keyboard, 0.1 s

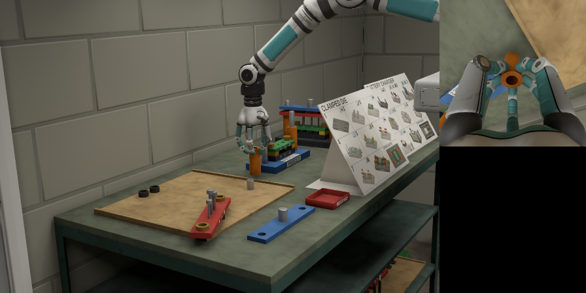R 96 446 1787, 0 100 1, -81 0 59, 31, tips 0 -24 146, 21 -7 145, 13 18 145, -14 19 146, -23 -8 146. Base. Camera 544, -1 23 97, 100 4 0

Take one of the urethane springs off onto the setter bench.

> f3 x15
